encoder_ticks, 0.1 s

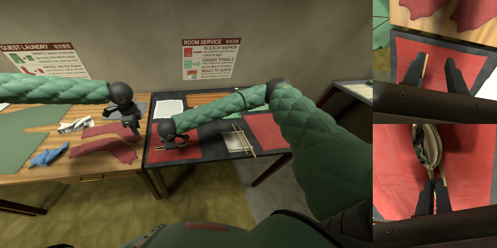R joints 82 27 -105 127 57 -84 15, 555 28 835, 26 -1 -96, -96 1 -26, 6. L joints 107 52 -115 131 89 -74 -14, 581 188 961, 1 -1 -100, 100 -1 1, 35. Torso joints 671. Base. Head -7 46. Camera 143 -7 1431, 69 -9 -72, -12 -99 0
2976,2359,857,3493,2698,1094,2219,6,3262,2637,737,3533,3065,1208,1887,35,671,0,0,2048,1969,2569

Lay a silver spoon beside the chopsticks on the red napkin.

2974,2358,856,3492,2696,1093,2221,5,3262,2636,737,3533,3065,1208,1887,35,671,0,0,2048,1968,2569
